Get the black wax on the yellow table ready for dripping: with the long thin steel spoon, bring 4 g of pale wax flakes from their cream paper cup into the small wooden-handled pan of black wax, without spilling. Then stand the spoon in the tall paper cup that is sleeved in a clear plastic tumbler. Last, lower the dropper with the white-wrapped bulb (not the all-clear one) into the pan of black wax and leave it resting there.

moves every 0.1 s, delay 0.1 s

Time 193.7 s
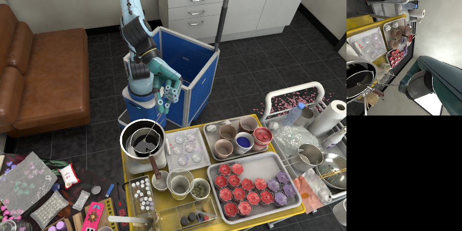C557 R495651356492547412596528506000t518546647i520560649m507554574r488551567l474550561e451617509

R446493495501502460500
R442499495501502459500
R441505495501502458500
R440512496501503458500
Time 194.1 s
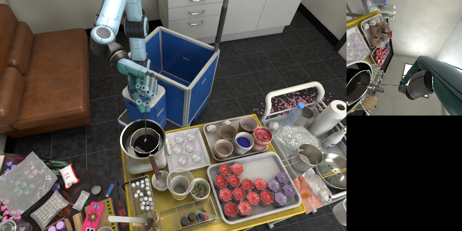C557 R479648355511548413599485504000t518546647i520560649m507554574r488551567l474550561e456617509

R442518496501503458500
R456516497501502468500
R474511498
R490505499500500492500
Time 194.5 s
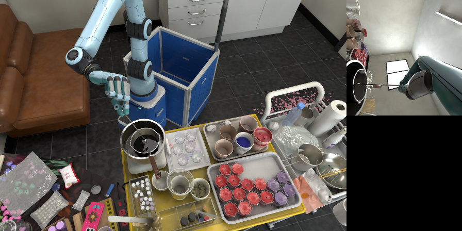C557 R462652354529540413582443501000t518546647i520560649m507554574r488551567l474550561e456617500

hold
hold
Rt504518494
hold
